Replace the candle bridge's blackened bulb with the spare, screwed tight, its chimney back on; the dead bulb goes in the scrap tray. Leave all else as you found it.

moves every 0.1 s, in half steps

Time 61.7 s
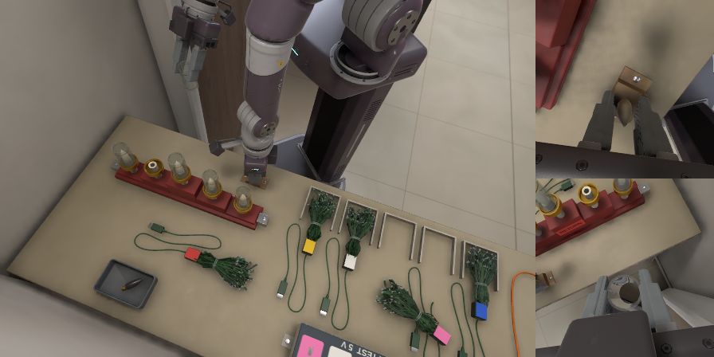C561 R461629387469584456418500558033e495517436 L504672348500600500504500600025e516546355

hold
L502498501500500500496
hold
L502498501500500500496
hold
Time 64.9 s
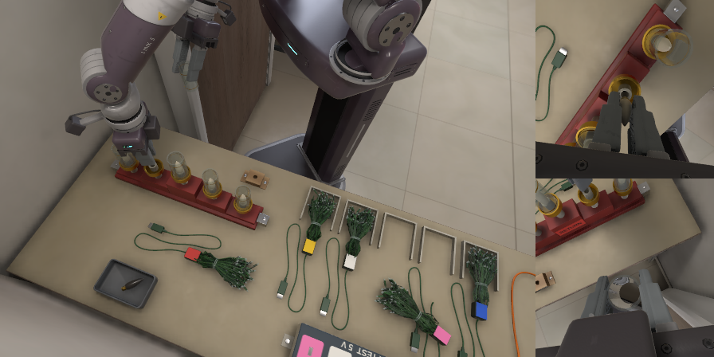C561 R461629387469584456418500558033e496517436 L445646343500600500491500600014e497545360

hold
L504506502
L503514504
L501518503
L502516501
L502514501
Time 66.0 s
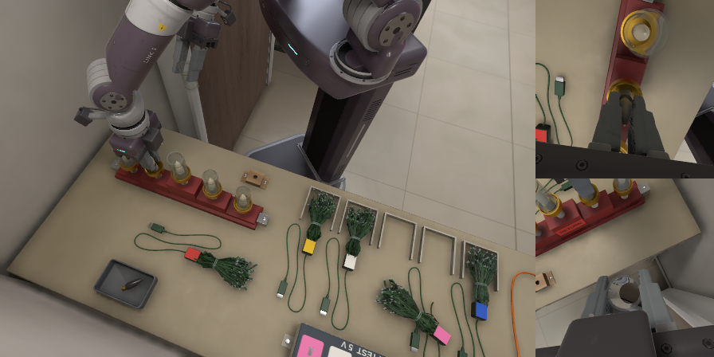C561 R461629387469584456418500558033e496517436 L445651343500600500541500591014e495548359

Re498500499 L501502503500616500500e504508502
L503502504500618500500
L504502502500618500500
L503502504498618499500
L503502504498616499500
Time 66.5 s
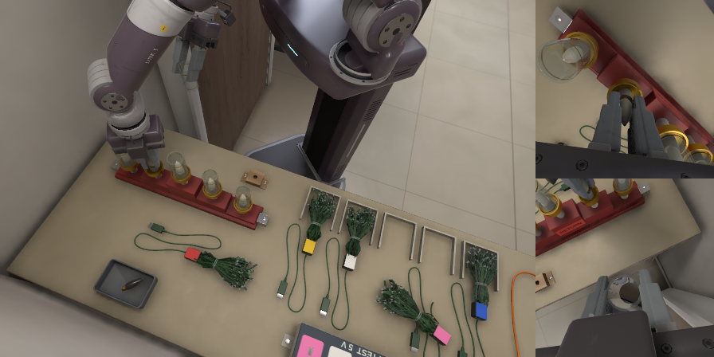C561 R461629387469584456418500558033e495517436 L445651343500600500599500511014e496549360

L503502504498616499500
L503502504501618498500
L503502504501618498500
L503502504498618499500
L503502504498618499500
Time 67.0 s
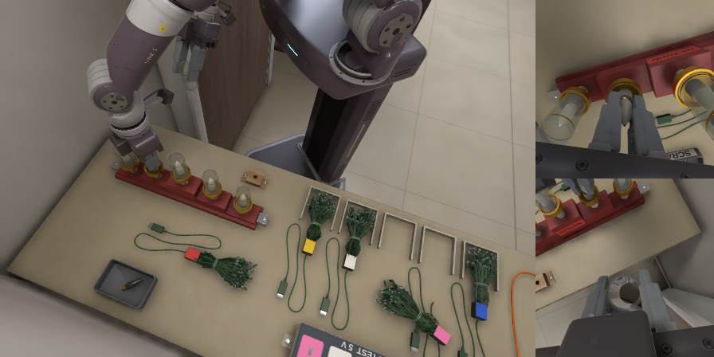C561 R461629387469584456418500558033e495517436 L445651343500600500560500420014e496548359

L503502504498616499500
L503502504500616500500
L504502502500616500500
L504502502499618497500
L503502504498618499500
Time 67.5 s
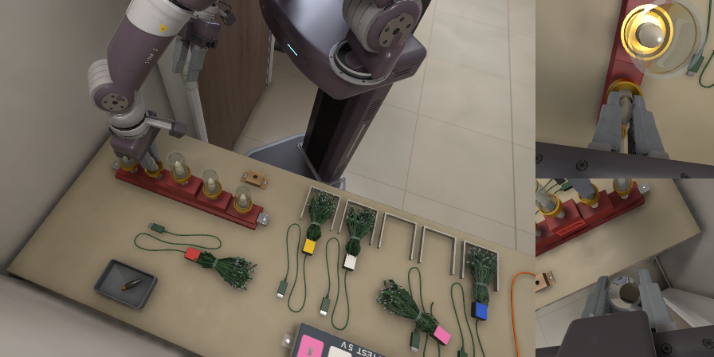C561 R461629387469584456418500558033e495517436 L445651343500600500461500408014e495548359

L503502504498618499500
L503502504498616499500
Re498500499 L503502504498616499500e502510501
L503502504500618500500
L504502502500618500500
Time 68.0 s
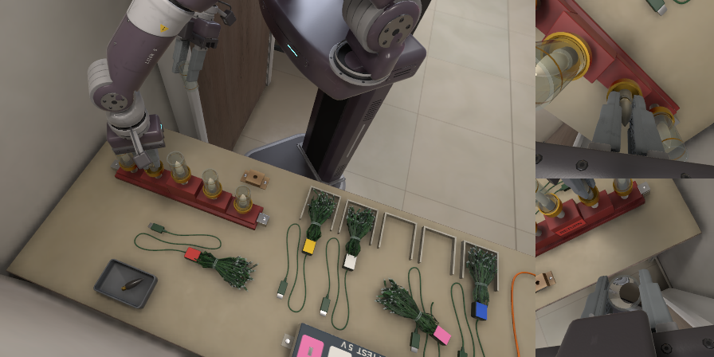C561 R461629387469584456418500558033e495517436 L445651343500600500401500487014e496549360

L504502502498618499500
L503502504498618499500
L501502503500616500500
L503502504500608500500
L503498504500570500500
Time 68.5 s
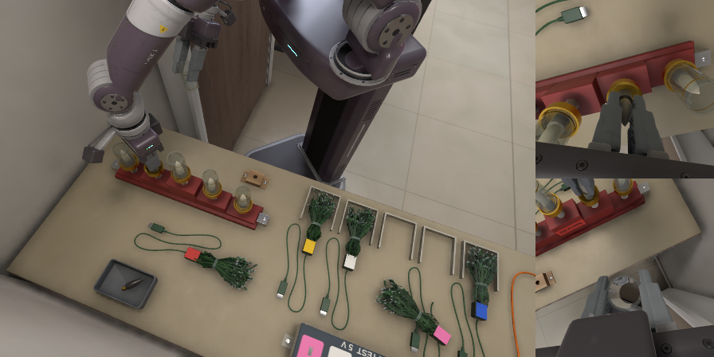C561 R461629387469584456418500558033e495517436 L445651343500600500437500578014e496549359

L503494504500530500500
hold
hold
L501496503500500500510
L501496503500492500508
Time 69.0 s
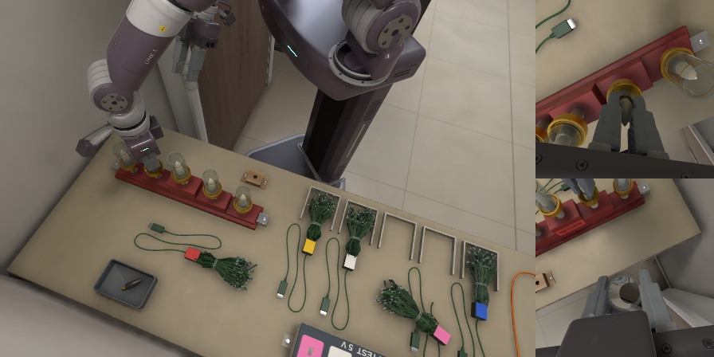C561 R460629387469584456418500558033e496517436 L445651343500600500448500585018e496549359

L502498501500454500500
L502500501500412500500
L502500501500388500500
L502498501500384500500
L502498501500384500500
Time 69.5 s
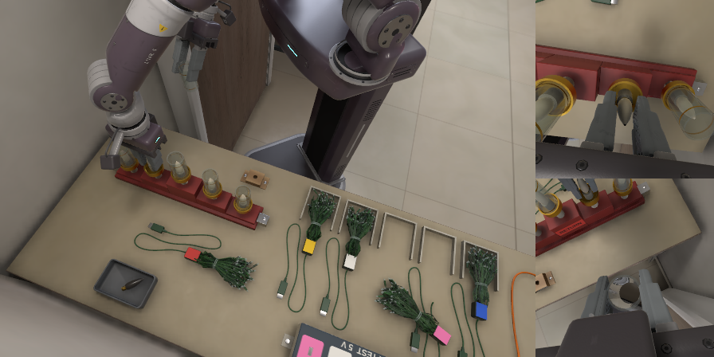C561 R460629387469584456418500558033e495517436 L445651343500600500404500528022e496549359

L502498501500384500500
L502498501500384500500
L502498501500384500500
L502498501500384500500
L501498503499384502500
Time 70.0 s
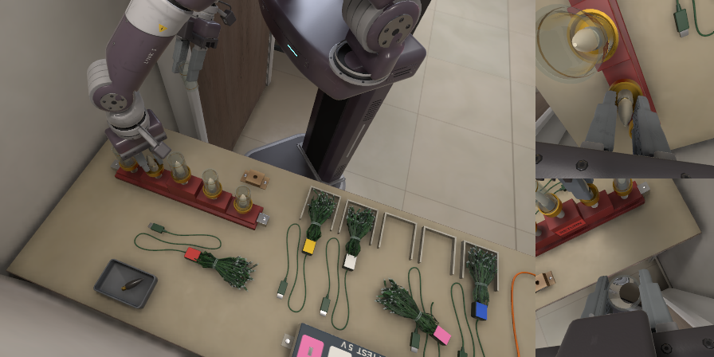C561 R461629387469584456418500558033e495517436 L446651343500600500427500431022e495548359

L501498503499384502500
L502498501500384500500
L502498501502384501500
L502498501502384501500
L502498501500384500500
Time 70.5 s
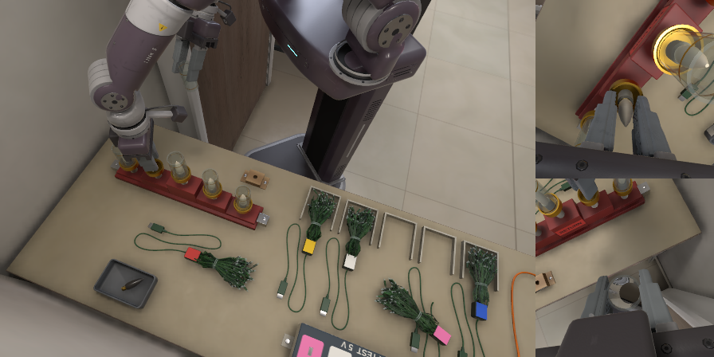C561 R460629387469584456418500558033e495517436 L445651343500600500523500403022e495548359

L502498501500384500500
L502498501500384500500
L502498501502384501500
L502498501501384503500
L502498501499384502500
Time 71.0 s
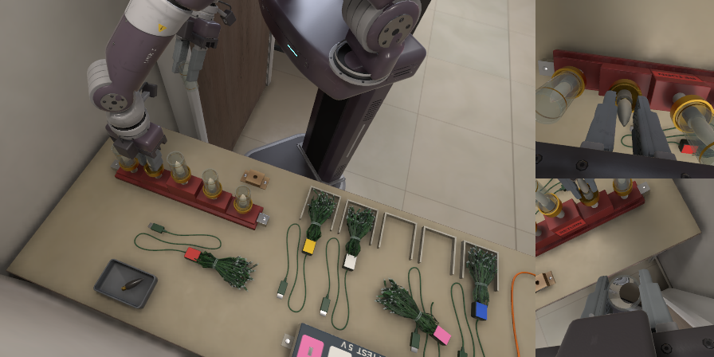C561 R460629387469584456418500558033e495517436 L446651343500600500595500470022e495548359

L502498501500384500500
L501498503500384500500
L502498501500382500500
L502498501500390500496
L502498501500430500500
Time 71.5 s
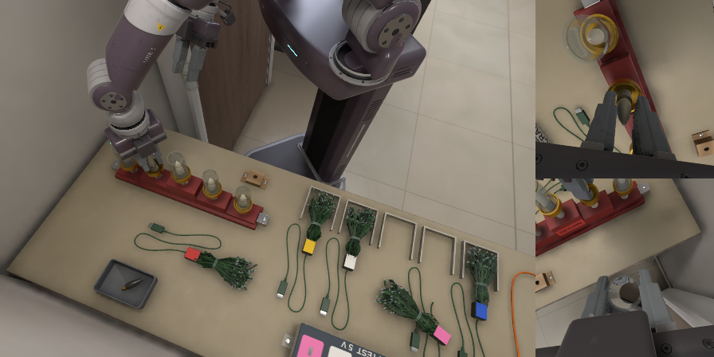C561 R460629387469584456418500558033e495517436 L446651343500600500575500567018e495548359

L502498501499474502496
L502498501499496502500
L504498502500500500496
hold
L504498502500508500496
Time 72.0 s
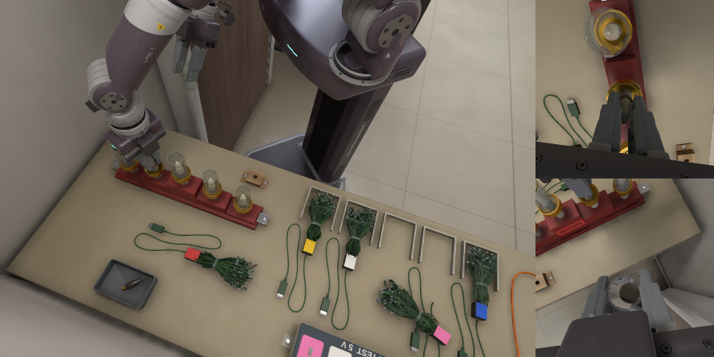C561 R460629387469584456418500558033e495517436 L445651343500600500566500575014e495548359

L504498502500548500500
L504498502500590500500
L504498502501612498500
L504498502501616498500
L502498501498616499500
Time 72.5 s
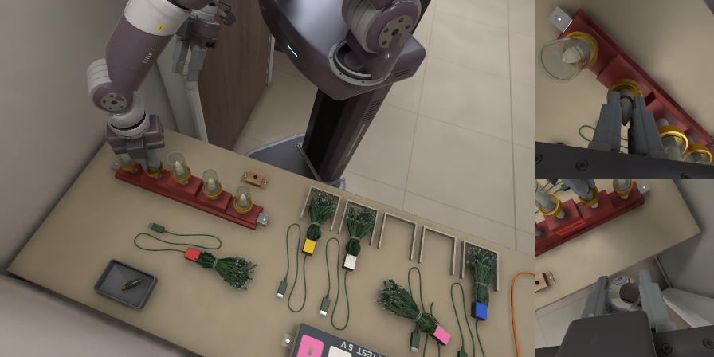C561 R460629387469584456418500558033e495517436 L445651343500600500599500512014e495548359

L502498501498616499500
L502500501498616499500
L502500501500616500500
L502500501498616499500
L502500501498618499500
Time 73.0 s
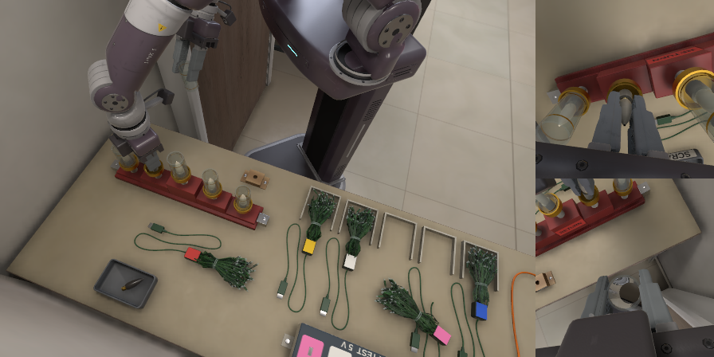C561 R461629387469584456418500558033e495517436 L445651343500600500560500420014e495547359

L502500501498616499500
L501498503498616499500
L501498503498616499500
L501498503500616500500
L501498503500616500500
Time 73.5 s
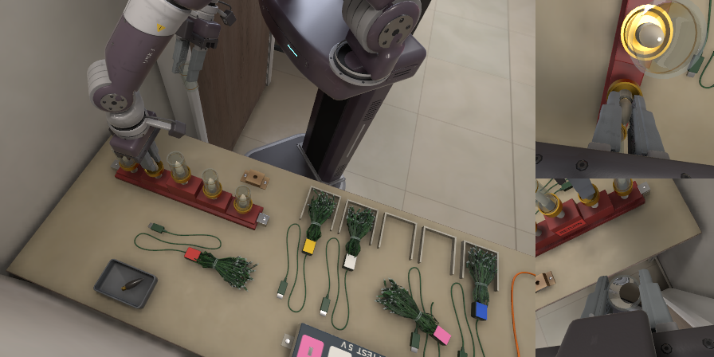C561 R461629387469584456418500558033e495517436 L445651343500600501461500408014e495547359

L501498503498616499500
L501498503498616499500
L501498503500616500500
L503498504499616502500
L503498504499616502500
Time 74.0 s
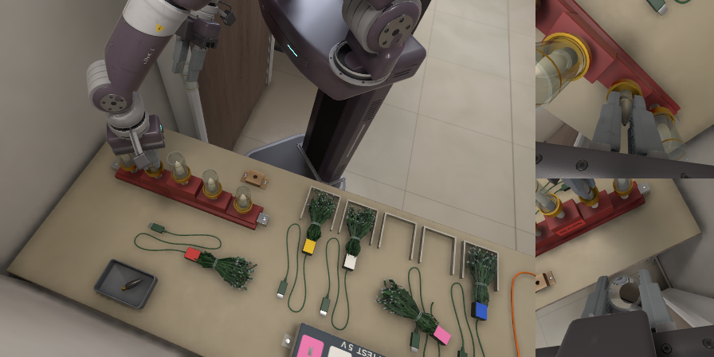C561 R461629387469584456418500558033e495517436 L445651343500600500401500487014e494547359

L503498504500618500500
L503498504500616500500
L503498504500616500500
L503498504500608500500
L503498504500570500500
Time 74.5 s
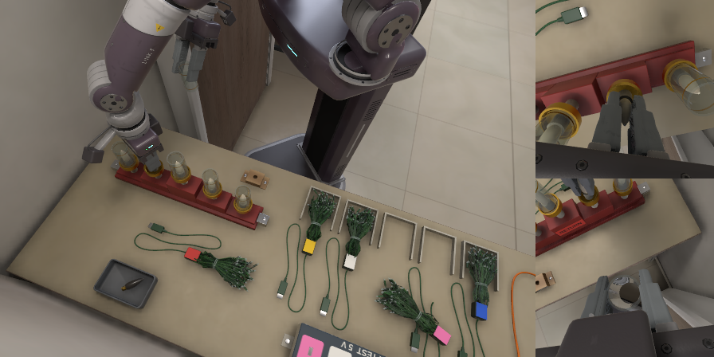C561 R460629387469584456418500558033e495517436 L445652343500600500438500578014e494547359

L503498504500528500500
hold
hold
L503498504500500500510
L503498504500500500508
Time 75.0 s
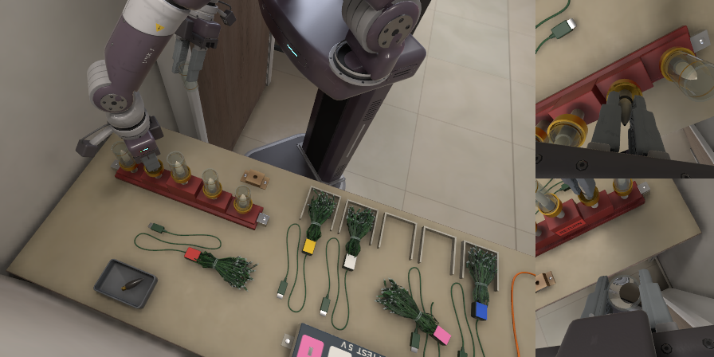C561 R461629387469584456418500558033e495517436 L446652343500600500448500586024e494547359

hold
L500498500
L500498500500490500500
L500498500500452500500
L502498501499412502500
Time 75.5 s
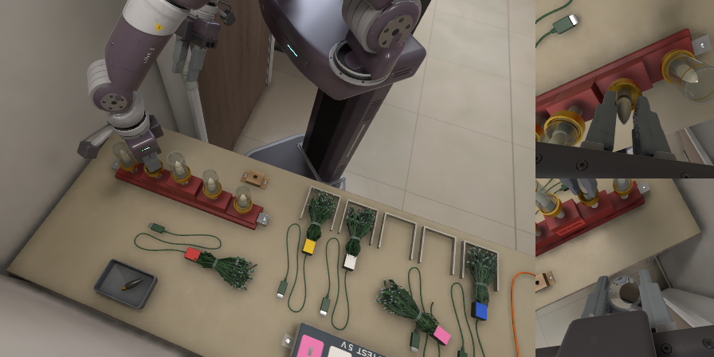C561 R460629387469584456418500558033e495517436 L445652343500600500437500578022e494547359

L502498501499390502500
L502498501500384500500
L502498501500382500500
L502498501500384500500
L502498501500384500500
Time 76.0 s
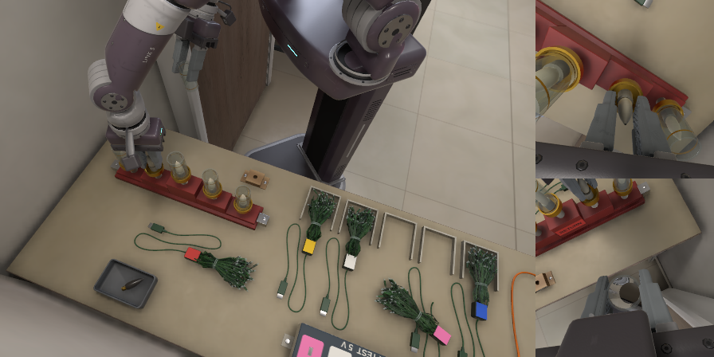C561 R460629387469584456418500558033e495517436 L446652343500600500401500487022e494547359

L502498501502384501500
L502500501502384501500
L502500501500384500500
L502498501500384500500
L501498503500384500500
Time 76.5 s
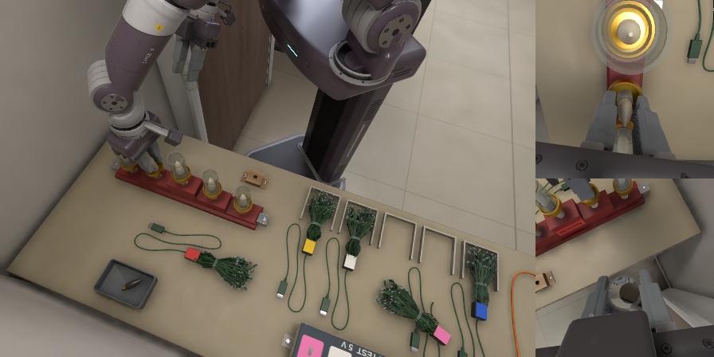C561 R461629387469584456418500558033e495517436 L445652343500600500461500408022e494547359

L502498501500384500500
L502498501500384500500
L502498501500384500500
L502498501500384500500
L502498501499384502500
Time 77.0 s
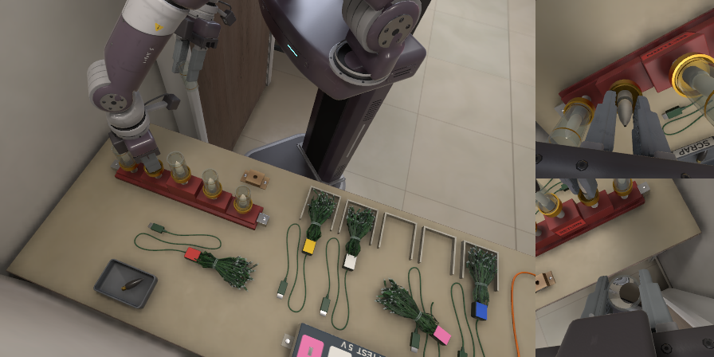C561 R461629387469584456418500558033e495517436 L446652343501600500560500420022e494547359

L502498501499384502500
L501498503501384503500
L502498501502386501500
L502498501502384501500
L502498501500384500500
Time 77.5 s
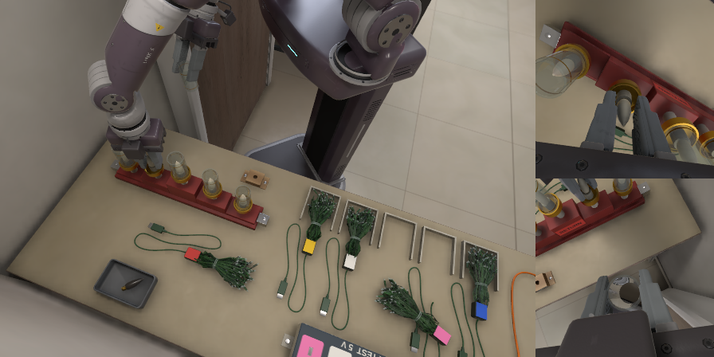C561 R461629387469584456418500558033e495517436 L446652343500600500599500511022e494547359

L501498503500384500500
L501498503500384500500
L500498500499384502500
L502498501499384502500
L502498501500384500500
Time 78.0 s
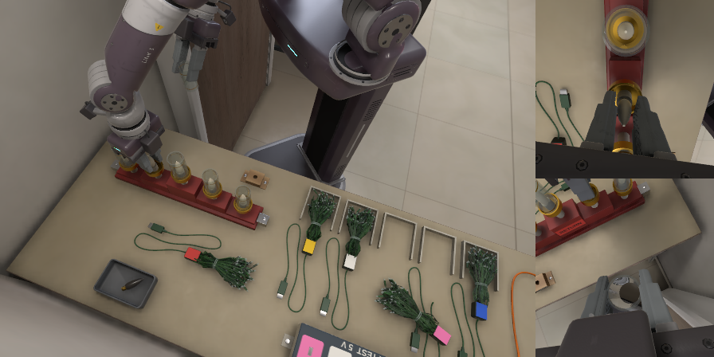C561 R460629387469584456418500558033e495517436 L446652343500600500541500591022e494547359

L502498501500392500496
L502498501500430500500
L502498501499474502496
hold
L501498503500500500496
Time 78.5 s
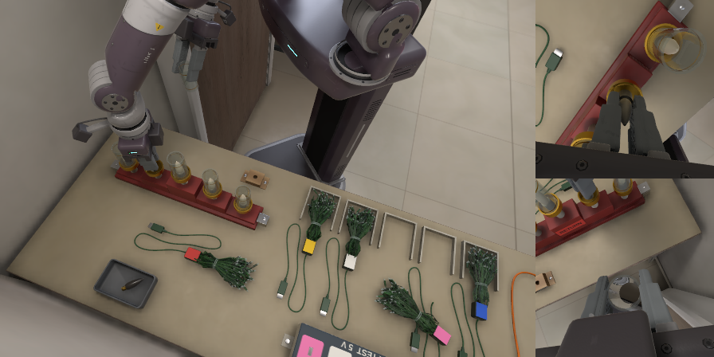C561 R461629387469584456418500558033e495517436 L446652343500600500490500600015e494547359

hold
L501498503500508500496
L501498503500548500500
L501498503500588500500
L501498503500612500500
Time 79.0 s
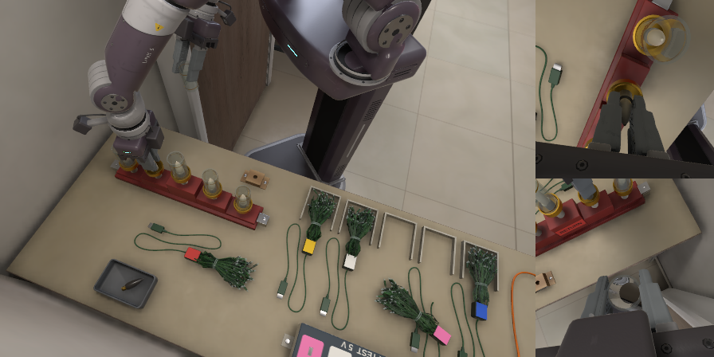C561 R461629387469584456418500558033e495517436 L446652343500600500521500598014e494547359

L501498503500616500500
L501498503500616500500
L501498503498616499500
L501498503498616499500
L503498504500616500500
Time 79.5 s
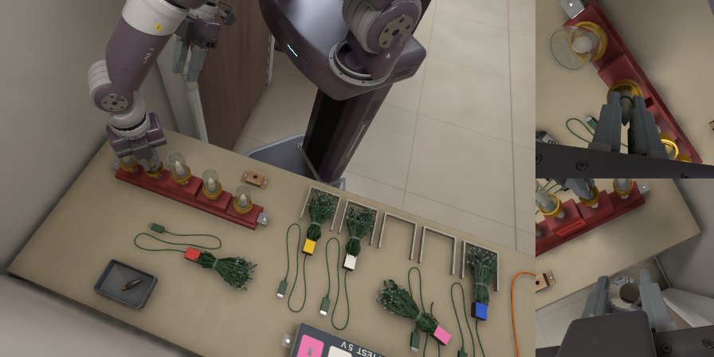C561 R461629387469584456418500558033e495517436 L445652343500600500595500531014e494547359

L503498504500618500500
L503498504498618499500
L503498504498616499500
L503498504501616498500
Re496500498 L503498504501616498500e504508502
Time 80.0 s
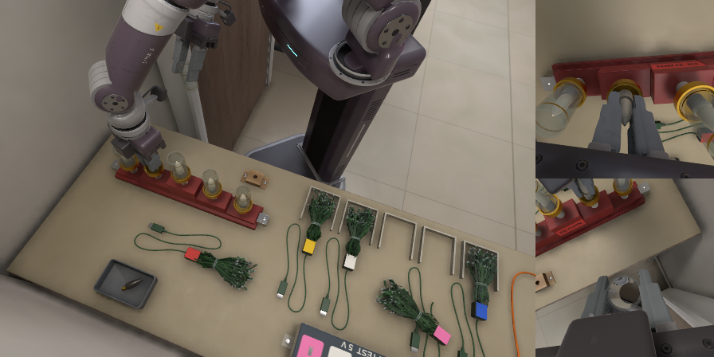C561 R461629387469584456418500558033e495517436 L445652343500600500575500434014e494547359

L503498504498616499500
L503498504498616499500
L503498504498616499500
L504498502500616500500
L504498502500616500500
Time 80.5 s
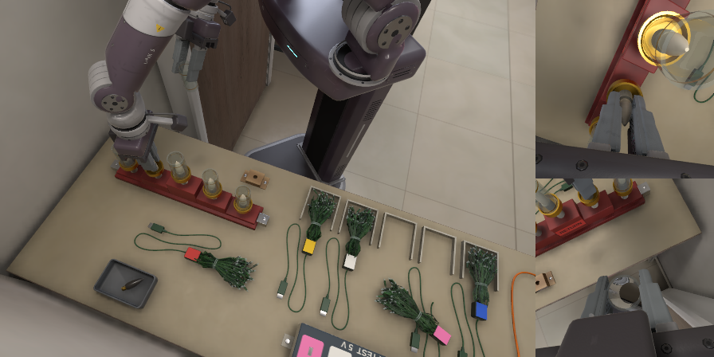C561 R460629387469584456418500558033e495517436 L445652343500600500480500402014e494547359

L504498502498616499500
L504498502498616499500
L504498502498616499500
L504498502500616500500
L502498501500616500500
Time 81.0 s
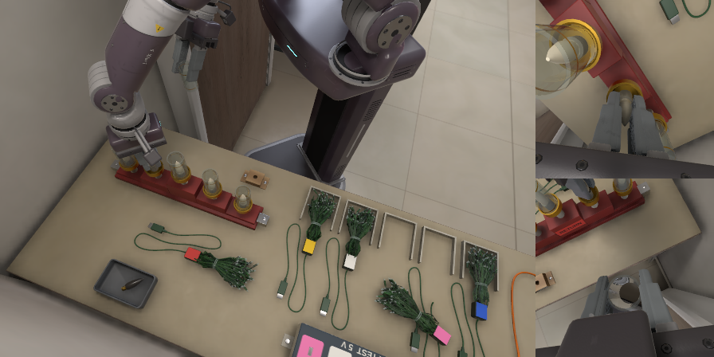C561 R460629387469584456418500558033e495517436 L445652343500600500409500458014e494547359

L502498501498614499500
L502498501497616501500
L502498501499616502500
L502498501500618500500
L502498501500610500500
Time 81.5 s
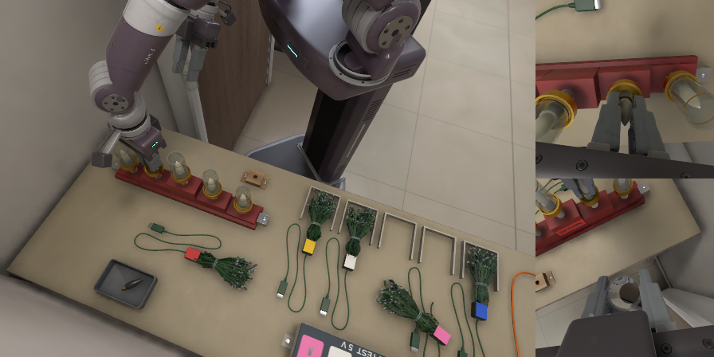C561 R461629387469584456418500558033e495517436 L446652343500600500424500565015e494547359

L502498501500572500500
L502498501500528500500
hold
hold
L501498503500500500516
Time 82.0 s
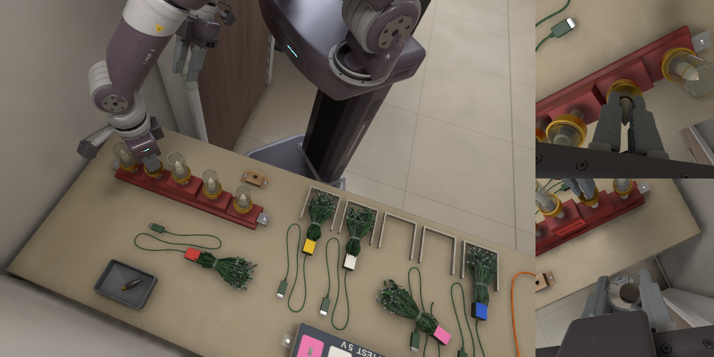C561 R460629387469584456418500558033e495517436 L446652343500600500447500585014e494547359

hold
hold
hold
L502492501
L502482501
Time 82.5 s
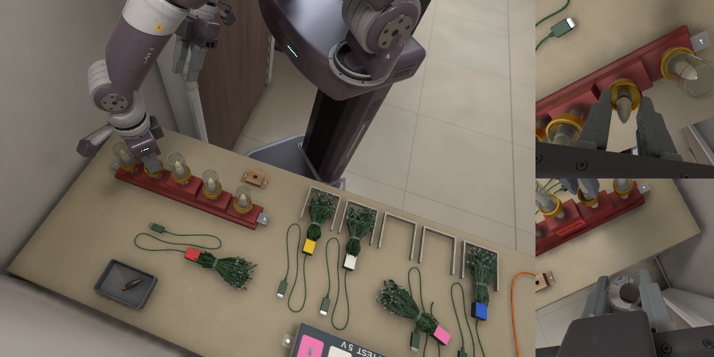C561 R460629387469584456418500558033e495517436 L446651343500600500447500585030e494547359

L502462501
L502442501
L509424500499498502530
L520416497497494505500
R500498496 L539424491495488513500
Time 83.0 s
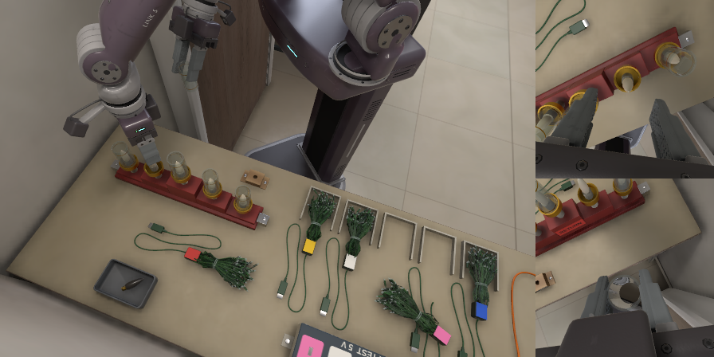C561 R460629387469584456418501558033e495517436 L448635342496600499445499584060e500536361

R498498487499498502500 L559440487493480521500
R491496470 L580456482492472528500
R484494450496496503500 L595470479489464533500
R476494430495496504500 L604478476488460535500
R469494413495494504500 L604480476490460536500
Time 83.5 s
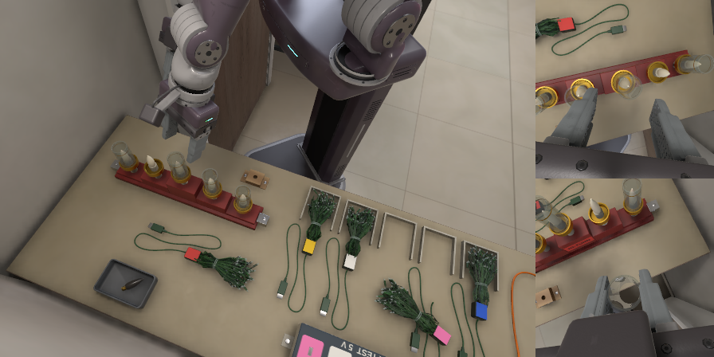C561 R456629375469583454417500555033e493520431 L470625337471595486425487565060e525520365

R465492400494494503500e489516474 L594482478489462533500e578464519
R465492397494494503500e483536455 L581486480489466528500e558472515
R465494397493494505500e483536452 L560488485493474521500e540482510
R465494400493494505500e481538451 L543492487495482513500e524490506
R469494410494496503500e484536457 L524496493497490505500e511494501
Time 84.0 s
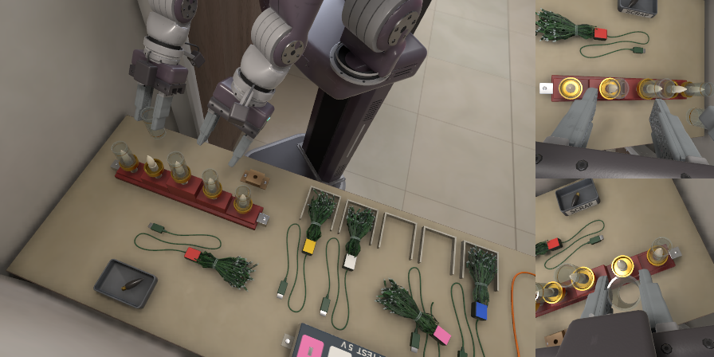C561 R447628348469580448414500551033e489528419 L486622333457586471416474547060e539513369

R475496428494498503500e487534466 L511496497e504498500
R484510450495498502500e490532472 Le501500498
R492528473496498503500e490534476
R498544490e489536478
R500554500e488538480
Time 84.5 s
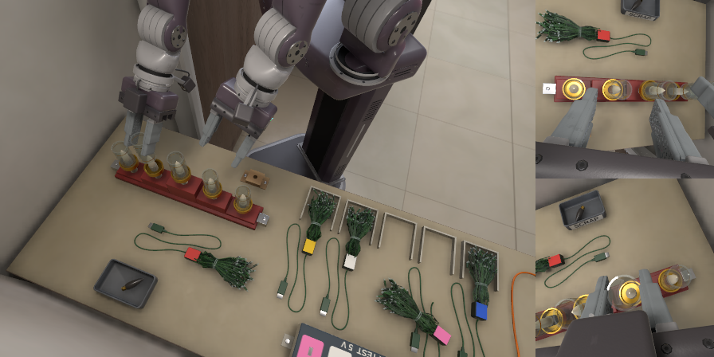C561 R443635339469578446413500550033e486537412 L487622332458586471416474547060e540513369

R501548503e491532484
R501536503
R501518503
R503508504
hold
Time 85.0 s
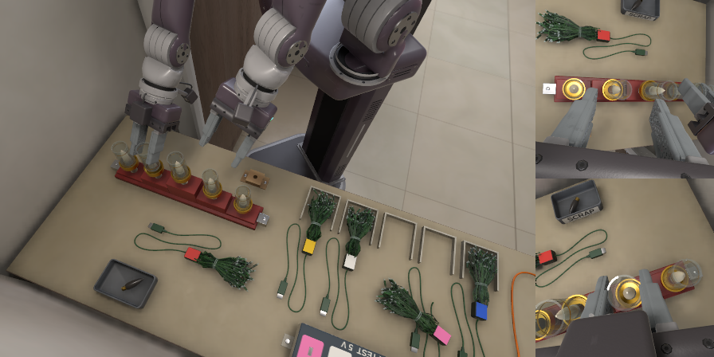C561 R443642339469578446413500550033e484543409 L487622332458586471416474547060e540513369

hold
hold
R499504502
R497512501
R499516502
R501516503
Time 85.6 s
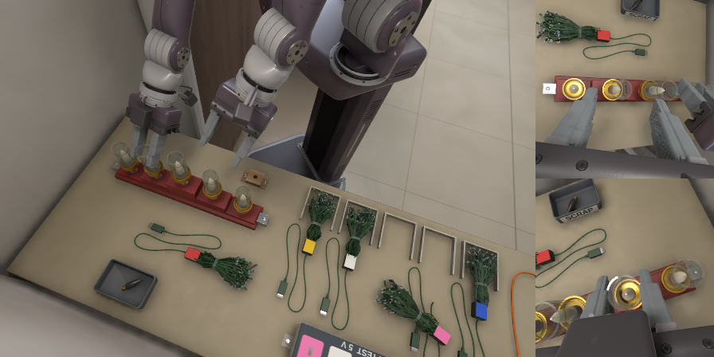C561 R443644339469578446413500550033e483545408 L487622332458586471416474547060e540513369

hold
hold
hold
hold
R502498501500500500514
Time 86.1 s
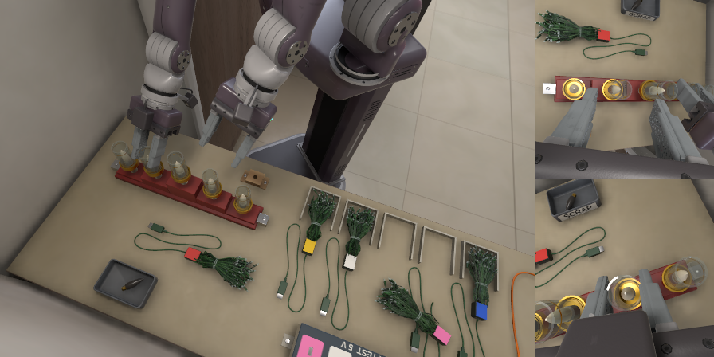C561 R443646339469578446413500550034e483546408 L487622332458586471416474547060e540513369

hold
hold
R501498503
hold
R504490509
R508478515
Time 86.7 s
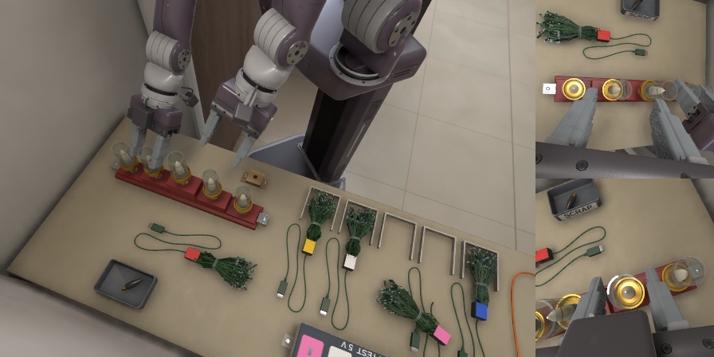C561 R444645339469578446413500550047e483545408 L487622332458586471416474547060e540513369

R514460525
R520444535500500500523
R527430546
R531424553
R529428552
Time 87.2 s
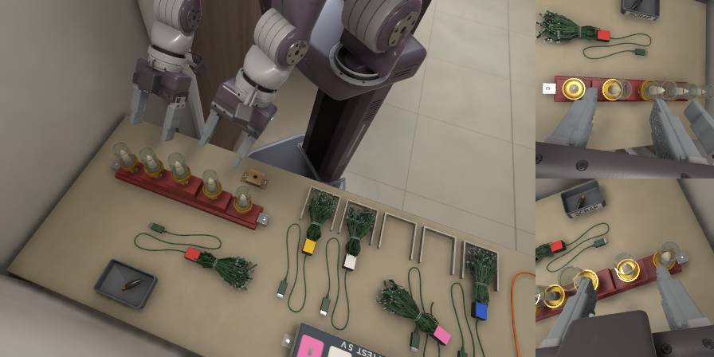C561 R449629349469578445413500550070e489531417 L487622332458586471416474547060e540513369

R526438548
R520454535
R513470523
R506486510
hold
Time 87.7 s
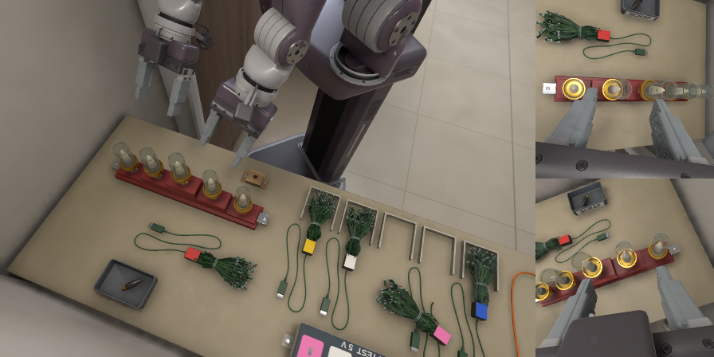C561 R453620356469578446413500550070e493521426 L487622332458586471416474547060e540513369

hold
hold
hold
hold
hold
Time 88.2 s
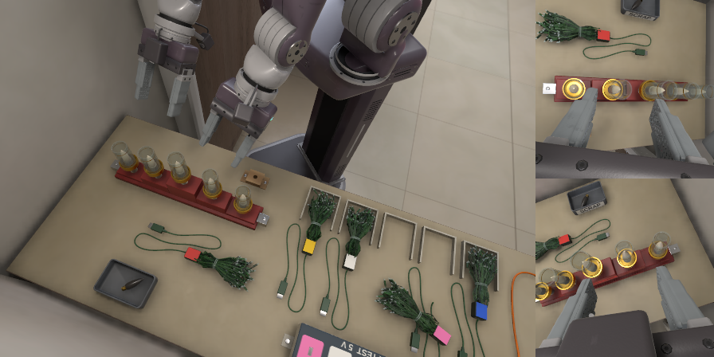C561 R453620356469578446413500550070e493521426 L487622332458586471416474547060e540513369

hold
hold
hold
hold
hold
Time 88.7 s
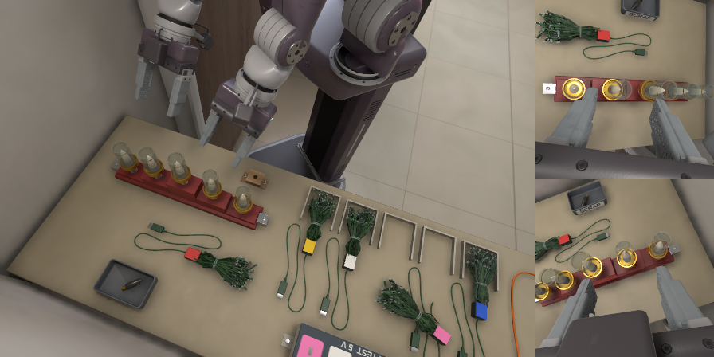C561 R453620356469578446413500550070e493522426 L487622332458586471416474547060e540513369

done
